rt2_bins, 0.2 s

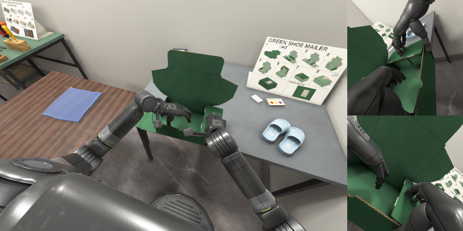R 439 7 90, 24 8 -97, 96 11 25, 85, tips 13 0 125, 21 99 125, 4 101 124, -13 91 121, -27 92 108. L 440 143 68, 8 -11 -99, -59 79 -14, 82, tips 12 1 125, 21 -97 125, 4 -97 125, -12 -97 122, -27 -94 107. Base. Head 20 51. Camera 70 28 624, 57 22 -79, 35 -94 -1

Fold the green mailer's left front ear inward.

0 128 128 128 128 128 128 71 128 129 128 128 127 127 128 128 128 128 128 128 128 128 128 139 135 129 124 124 121 32 129 129 128 128 128 128 128 128 128 128 128 128 128 128 128 128 128 128 128 128
